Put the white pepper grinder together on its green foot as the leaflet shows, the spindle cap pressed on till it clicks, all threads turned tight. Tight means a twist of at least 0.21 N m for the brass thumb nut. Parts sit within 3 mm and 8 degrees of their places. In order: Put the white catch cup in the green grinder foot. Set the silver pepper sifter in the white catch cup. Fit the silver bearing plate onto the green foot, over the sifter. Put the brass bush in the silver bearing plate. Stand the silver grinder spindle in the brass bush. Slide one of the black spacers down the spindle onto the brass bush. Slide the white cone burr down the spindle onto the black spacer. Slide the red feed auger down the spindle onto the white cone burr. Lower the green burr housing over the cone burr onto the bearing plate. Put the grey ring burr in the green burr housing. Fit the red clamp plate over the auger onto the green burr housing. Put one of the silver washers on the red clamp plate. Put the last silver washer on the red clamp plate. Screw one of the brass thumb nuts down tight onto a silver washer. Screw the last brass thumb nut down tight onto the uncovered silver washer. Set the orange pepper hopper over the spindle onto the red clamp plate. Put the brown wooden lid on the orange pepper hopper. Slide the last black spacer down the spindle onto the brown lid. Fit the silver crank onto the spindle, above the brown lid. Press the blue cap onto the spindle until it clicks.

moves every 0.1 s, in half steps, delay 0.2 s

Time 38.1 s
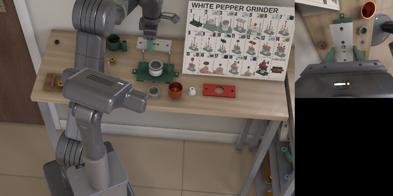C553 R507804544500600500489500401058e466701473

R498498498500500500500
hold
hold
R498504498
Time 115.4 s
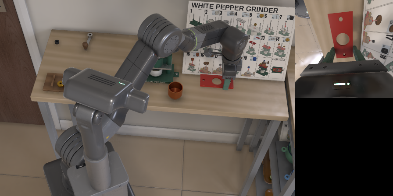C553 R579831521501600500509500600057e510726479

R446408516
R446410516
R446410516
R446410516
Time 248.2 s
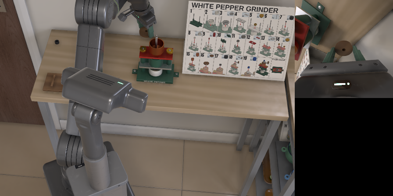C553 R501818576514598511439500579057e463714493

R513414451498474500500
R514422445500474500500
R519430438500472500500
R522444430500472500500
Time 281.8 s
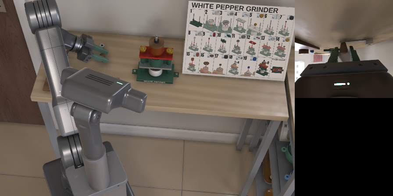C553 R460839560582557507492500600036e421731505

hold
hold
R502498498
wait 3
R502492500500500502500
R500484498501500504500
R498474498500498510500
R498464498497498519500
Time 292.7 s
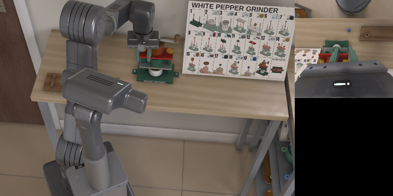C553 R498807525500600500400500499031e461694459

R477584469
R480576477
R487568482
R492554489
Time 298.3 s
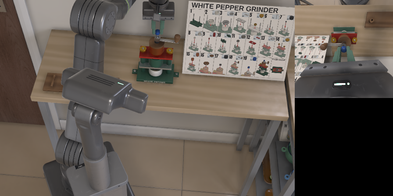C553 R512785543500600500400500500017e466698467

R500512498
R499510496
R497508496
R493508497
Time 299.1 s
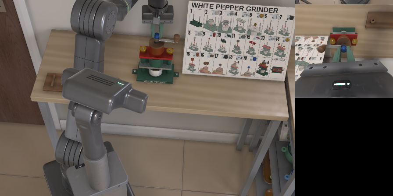C553 R511789543500600500400500499017e466698468

R500514498
R498514498
hold
hold
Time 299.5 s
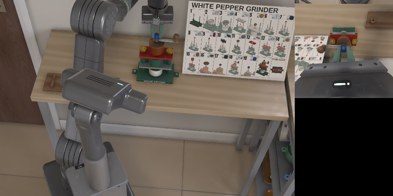C553 R511790542500600501400500499017e466698468

R498508498
R498504498
R498498498
R498492498
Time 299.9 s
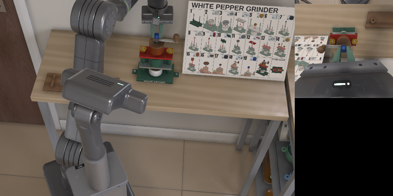C553 R511790543500600501400500499017e466698468

R500490498
hold
R497496496
hold
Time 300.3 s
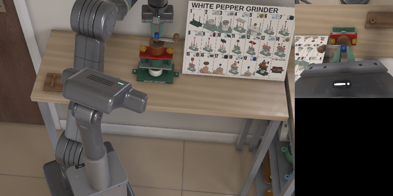C553 R511789543500600500400500499017e466698468

hold
R500500498
R500502498500502500500
hold
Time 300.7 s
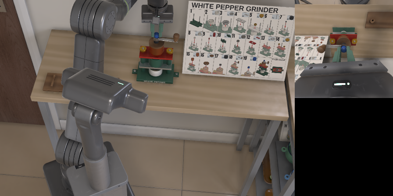C553 R511789543500600500400500499017e466698467

R497502496500502500514
hold
hold
R500498498
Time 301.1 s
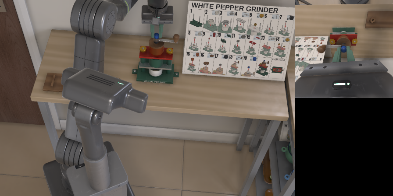C553 R511790542500600500400500501017e466698468

hold
R500492498
R497482496
R499468492
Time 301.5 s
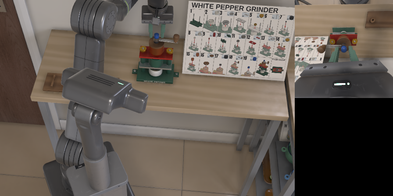C553 R511789542500600500400500501031e466698468

R498454486
R498446474
R497444464
R497450464
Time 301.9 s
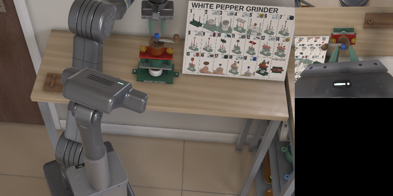C553 R511781541500600500400500501031e465697465

R495464470
R497482482
hold
hold
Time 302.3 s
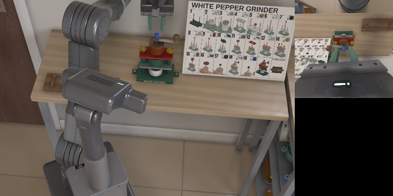C553 R510772534500600501400500501031e463693457

hold
hold
hold
hold
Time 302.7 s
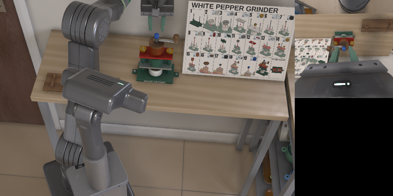C553 R510772534500600500400500501031e463693456

hold
hold
hold
hold
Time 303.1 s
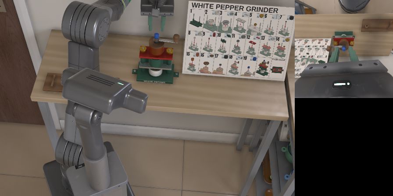C553 R510772534500600500400500501031e463693456

hold
hold
hold
hold
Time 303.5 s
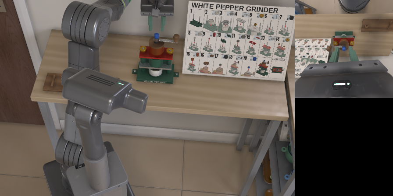C553 R510772534500600500400500501031e463693456

done
